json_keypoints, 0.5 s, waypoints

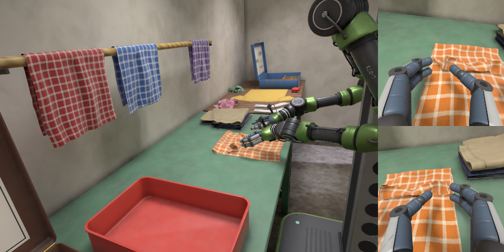R 390 -110 68, 91 2 -42, 2 -100 0, 33, tips 0 -26 146, 12 25 147, -12 24 147. L 390 93 71, 90 1 -43, 2 -100 0, 33, tips 0 26 145, 12 -25 146, -12 -25 147. Base. Camera 127 1087 521, 46 -82 -33, -89 -46 -10
{"right": {"points": [281.8, -112.2, 119.3, 389.9, -83.1, 68.5, 391.1, -136.6, 68.5], "thumb": [0.0, -25.9, 145.6], "index": [11.5, 25.0, 147.0], "middle": [-11.5, 24.3, 146.5]}, "left": {"points": [281.5, 91.4, 122.0, 390.4, 66.4, 70.7, 389.6, 119.7, 70.6], "thumb": [0.0, 25.6, 145.1], "index": [11.5, -24.8, 146.5], "middle": [-11.5, -24.9, 146.5]}, "base": [0.0, 0.0, 0.000]}

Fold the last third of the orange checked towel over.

{"right": {"points": [294.1, -106.1, 127.2, 398.9, -73.2, 69.3, 399.7, -137.0, 69.6], "thumb": [0.0, -30.9, 145.6], "index": [11.5, 30.0, 147.0], "middle": [-11.5, 30.3, 146.5]}, "left": {"points": [294.2, 85.4, 130.2, 399.7, 56.7, 71.6, 398.2, 119.8, 72.0], "thumb": [0.0, 30.5, 145.1], "index": [11.5, -29.8, 146.5], "middle": [-11.5, -29.9, 146.5]}}
